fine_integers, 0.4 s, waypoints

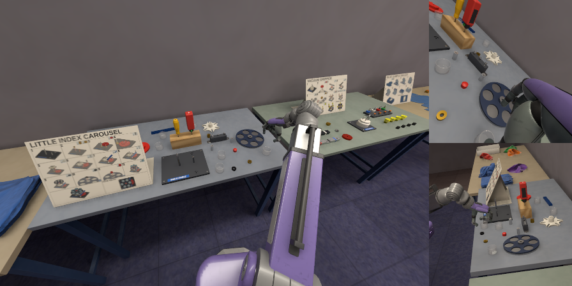R 605 -172 161, -1 5 -100, 89 45 1, 36, tips 15 9 118, 15 84 118, 7 36 87, -9 31 78, -18 32 70. Base. Camera 39 164 644, 74 -6 -67, -8 -100 0
60498,-17176,16147,-16207,-26453,-607,3576,1523,945,11818,1503,8395,11797,650,3648,8671,-856,3133,7755,-1813,3230,6987,0,0,0

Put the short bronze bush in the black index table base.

58313,-11602,8839,-13784,-27504,-721,2778,1548,1783,10610,1531,8093,10678,549,3662,8698,-857,3145,7872,-1818,3232,7102,0,0,0
